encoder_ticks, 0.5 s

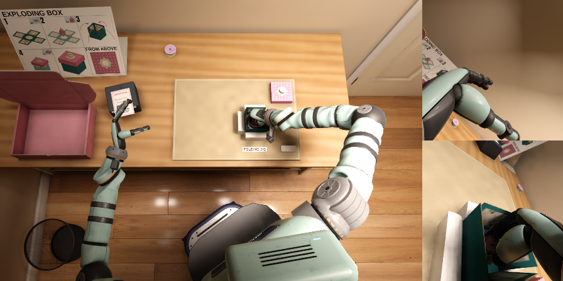R joints 30 69 -76 92 19 -21 74, 395 -359 836, 0 0 -100, 96 26 0, 21, tips 13 21 104, 17 54 105, 3 55 105. L joints 40 34 -46 82 7 19 126, 552 18 1168, 0 -99 15, -99 -1 -11, 81, tips 13 10 103, 18 -89 104, 3 -89 105. Torso joints 403. Base. Camera 149 46 2114, 21 -16 -96, -59 -81 1
2388,2829,1180,3097,2263,1811,2884,21,13,21,104,17,54,105,3,55,105,2506,2432,1520,2981,2131,2260,3480,81,13,10,103,18,-89,104,3,-89,105,403,0,0,2048

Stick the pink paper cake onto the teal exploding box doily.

2373,2804,1190,3063,2245,1825,2880,6,14,33,101,17,48,104,4,51,104,2506,2432,1520,2981,2131,2260,3480,81,13,10,103,18,-89,104,3,-89,105,403,0,0,2048
